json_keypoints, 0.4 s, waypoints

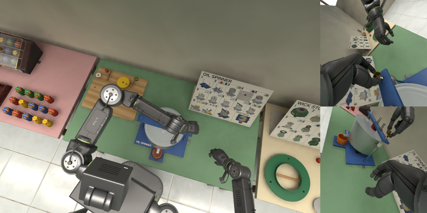R 424 -329 968, 0 0 -100, 49 87 0, 28, tips 13 19 104, 18 60 106, 3 60 105, -11 60 102, -23 62 92. L 473 -147 1053, 21 7 -98, -40 92 -2, 4, tips 14 -27 105, 13 -50 106, 5 -37 55, -9 -35 49, -19 -34 44. Base. Camera 159 -106 2055, 33 15 -93, 50 -86 3
{"right": {"points": [424.0, -329.7, 1088.4, 412.0, -350.4, 968.3, 435.8, -308.4, 968.4], "thumb": [12.6, 19.2, 104.2], "index": [18.0, 60.1, 105.8], "middle": [3.1, 59.9, 104.8], "ring": [-10.9, 59.7, 102.2], "little": [-22.9, 62.0, 91.7]}, "left": {"points": [447.3, -155.1, 1170.3, 467.9, -136.0, 1053.0, 477.5, -157.8, 1053.6], "thumb": [13.5, -27.2, 104.6], "index": [13.4, -50.3, 105.7], "middle": [5.5, -37.0, 54.9], "ring": [-8.7, -34.9, 49.2], "little": [-18.5, -34.2, 44.1]}, "base": [0.0, 0.0, 0.000]}

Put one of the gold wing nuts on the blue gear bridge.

{"right": {"points": [424.2, -329.8, 1088.3, 412.3, -350.3, 968.1, 436.0, -307.5, 968.4], "thumb": [12.7, 19.2, 104.2], "index": [18.0, 60.0, 105.8], "middle": [3.1, 60.1, 104.7], "ring": [-10.9, 59.5, 102.2], "little": [-23.6, 62.7, 91.6]}, "left": {"points": [447.3, -155.2, 1158.3, 468.7, -137.7, 1041.1, 476.7, -156.1, 1041.5], "thumb": [14.2, -32.6, 103.3], "index": [13.4, -44.3, 103.3], "middle": [5.4, -37.0, 55.0], "ring": [-8.8, -34.9, 49.4], "little": [-18.0, -35.2, 43.1]}, "base": [0.0, -0.2, 0.000]}
